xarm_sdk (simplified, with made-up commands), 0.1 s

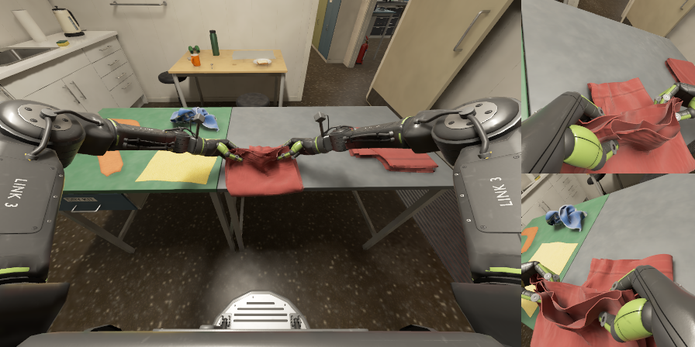R 593 -71 876, -30 82 -49, 94 18 -28, 0, tips 14 42 123, 21 55 126, 4 55 125, -13 49 122, -28 51 109. L 587 75 875, -31 -82 -48, -94 19 29, 2, tips 15 -39 123, 21 -56 125, 4 -56 125, -12 -51 122, -28 -52 109. Base. Head 0 48. Camera 103 0 1328, 67 0 -74, 0 -100 0
right.set_servo_cartesian([593.4, -71.3, 876.4, -150.5, -55.4, 75.8])
right.set_gripper_position(0)
right.move_thumb(14.0, 41.9, 122.6)
right.move_index(21.2, 55.4, 125.6)
right.move_middle(3.7, 55.1, 125.1)
right.move_ring(-12.7, 49.3, 121.7)
right.move_little(-27.8, 51.0, 109.5)
left.set_servo_cartesian([587.0, 75.4, 874.8, 149.3, -55.9, -75.2])
left.set_gripper_position(15)
left.move_thumb(15.1, -39.2, 123.1)
left.move_index(20.6, -56.1, 125.3)
left.move_middle(3.6, -55.6, 124.8)
left.move_ring(-12.4, -50.8, 122.2)
left.move_little(-27.9, -51.9, 109.1)
base.move(0.0, 0.0, 0.0)
head.move(0.0, 47.9)

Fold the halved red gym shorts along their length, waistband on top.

right.set_servo_cartesian([601.5, -71.1, 868.2, -148.1, -54.5, 73.4])
right.move_thumb(17.4, 59.7, 114.7)
right.move_index(20.4, 42.4, 120.8)
right.move_middle(4.4, 49.8, 122.3)
right.move_ring(-12.6, 49.7, 121.6)
right.move_little(-27.7, 51.0, 109.5)
left.set_servo_cartesian([594.0, 76.6, 866.6, 146.8, -55.1, -73.2])
left.set_gripper_position(3)
left.move_thumb(17.9, -58.2, 115.0)
left.move_index(20.3, -44.0, 120.7)
left.move_middle(4.2, -50.2, 122.5)
left.move_ring(-12.2, -50.5, 121.7)
left.move_little(-27.8, -51.9, 109.1)
